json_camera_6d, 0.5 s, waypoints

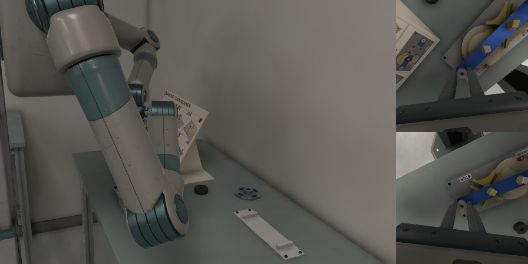R -103 201 1076, -4 96 29, 11 -29 95, 26. L -213 130 1296, -4 95 29, -19 28 -94, 27. Base. Camera 592, 4 -95 -30
{"right": {"position": [-0.103, 0.201, 1.076], "rotation": [-0.993, -0.071, 0.090, 0.106, -0.288, 0.952], "gripper": 0.026}, "left": {"position": [-0.213, 0.130, 1.296], "rotation": [0.981, 0.093, -0.173, -0.192, 0.282, -0.940], "gripper": 0.027}, "base": [0.000, 0.000, 0.000]}

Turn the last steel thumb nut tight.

{"right": {"position": [-0.103, 0.201, 1.076], "rotation": [-0.992, -0.075, 0.101, 0.118, -0.286, 0.951], "gripper": 0.042}, "left": {"position": [-0.213, 0.130, 1.296], "rotation": [0.979, 0.096, -0.181, -0.201, 0.280, -0.939], "gripper": 0.042}, "base": [0.000, 0.000, 0.000]}
